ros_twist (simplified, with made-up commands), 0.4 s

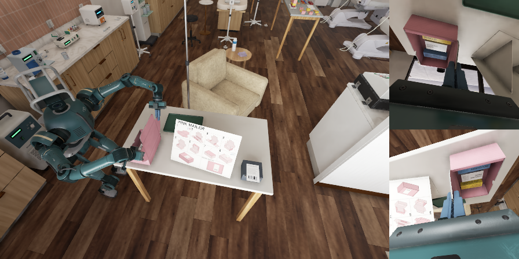R 603 -145 1033, 6 56 -83, -100 3 -5, 2. L 599 152 1035, 7 -57 -82, 100 4 6, 2. Base. Camera 1034 -628 1929, -14 63 -76, 98 21 0

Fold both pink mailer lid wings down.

right_twist: {linear: {x: -0.041, y: 0.006, z: -0.003}, angular: {x: 0.06, y: -0.10, z: -0.84}}
right_gripper: {position: 0.000}
left_twist: {linear: {x: -0.042, y: -0.010, z: -0.006}, angular: {x: -0.08, y: -0.08, z: 0.85}}
left_gripper: {position: 0.000}
cmd_vel: {linear: {x: 0.000, y: 0.000}, angular: {z: 0.000}}
